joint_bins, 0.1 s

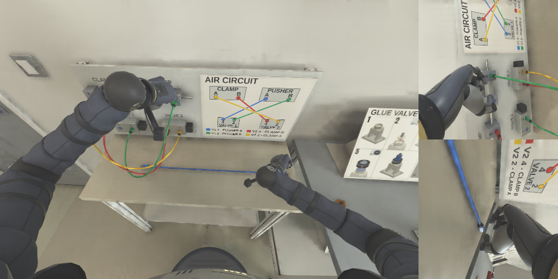R joints 21 39 -55 105 -19 -96 35, 475 -329 23, -4 -76 -64, 100 -5 0, 17, tips 17 25 106, 17 70 108, 6 43 74, -10 40 66, -21 39 60. L joints 56 37 -45 125 31 -94 -6, 553 170 312, 49 46 -74, -66 75 2, 17, tips 17 -24 107, 17 -69 108, 6 -43 75, -10 -40 66, -21 -39 59. Torso joints 795. Base. Camera 127 1 651, 64 1 -77, 2 -100 0

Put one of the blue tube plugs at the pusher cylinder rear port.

127 127 127 125 127 130 130 46 128 128 128 128 128 128 128 128 128 128 128 128 128 128 128 128 128 128 128 128 128 128 45 128 128 128 128 128 128 128 128 128 128 128 128 128 128 128 128 128 128 128
